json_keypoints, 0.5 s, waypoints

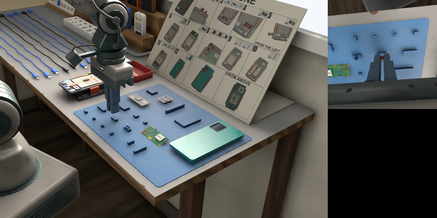R 289 -136 39, 1 0 -100, 31 95 0, 5. Camera -329 -668 509, 73 46 -50, 55 -84 3
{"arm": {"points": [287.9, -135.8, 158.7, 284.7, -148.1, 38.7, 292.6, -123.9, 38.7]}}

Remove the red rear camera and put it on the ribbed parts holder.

{"arm": {"points": [287.7, -136.7, 141.8, 285.3, -146.4, 21.8, 291.5, -127.3, 21.8]}}
